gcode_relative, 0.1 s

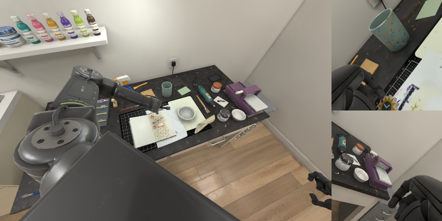R 378 -379 234, 28 9 -96, 91 28 30, 22, tips 14 15 90, 14 63 92, 6 37 62, -8 34 55, -18 33 50. L 469 323 73, 0 0 -100, -80 -59 0, 16, tips 13 -19 91, 14 -58 92, 5 -38 53, -9 -36 47, -18 -35 43. Base. Head 31 54. Camera 114 37 697, 50 30 -81, 52 -85 0

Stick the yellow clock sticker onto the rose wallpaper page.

T1 G91 G1 X0.0 Y0.0 Z0.0 A0.0 B0.0 C0.0 S22.5
T2 G91 G1 X0.5 Y0.2 Z-4.4 A0.0 B0.0 C0.0 S0.7
